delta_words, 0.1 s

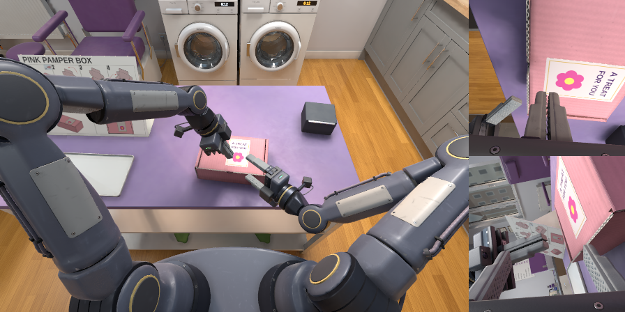R 48 559 343, -68 13 72, 2 99 -17, 80. L -17 555 395, 42 91 -5, 12 0 99, 2. Base. Head 0 55. Camera 692, 0 82 57, 100 0 0

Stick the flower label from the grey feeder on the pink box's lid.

R right 29 up 26 away 7 ccw 7 L left 42 up 25 away 5 tipaway 0 open 36 B500500500 E501499
